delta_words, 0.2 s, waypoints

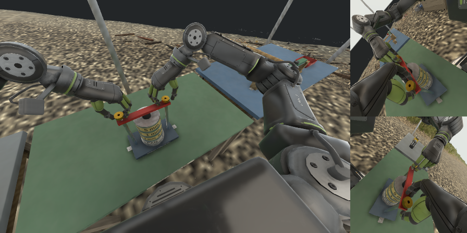R -39 320 335, -2 100 -1, -93 -2 -38, 46, tips 15 16 124, 24 77 125, 7 77 125, -10 40 66, -22 39 60. L -190 306 246, -2 100 3, -93 -1 -38, 24, tips 15 -26 124, 23 -66 125, 6 -65 126, -10 -43 56, -22 -42 51. Base. Head -22 52. Camera 1292, 0 79 61, 100 0 0

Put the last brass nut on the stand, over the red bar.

R right 1 down 4 tipright 1 open 1t500501500i500500500m500501501r500500499l501500499 L right 1 down 6 tipaway 0 close 15t501486496i499506498m500507497r499500500l500500500 B500500500 E501500
